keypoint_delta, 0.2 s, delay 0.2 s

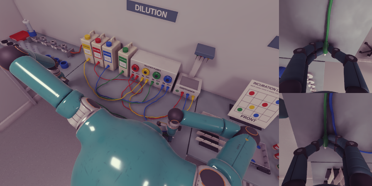R 243 766 325, 14 99 1, 24 -4 97, 9, tips 0 -13 145, 12 14 146, -12 12 147. L -499 765 662, -11 99 11, -40 6 -92, 10, tips 0 13 145, 12 -13 146, -12 -13 146. Base. Camera 784, 6 76 64, 100 -8 0

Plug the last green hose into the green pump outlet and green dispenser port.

R500493501502499508498499491t500530481i500476487m500475487 L502493501504500509496501491t500470481i500525488m500524488 B500500500
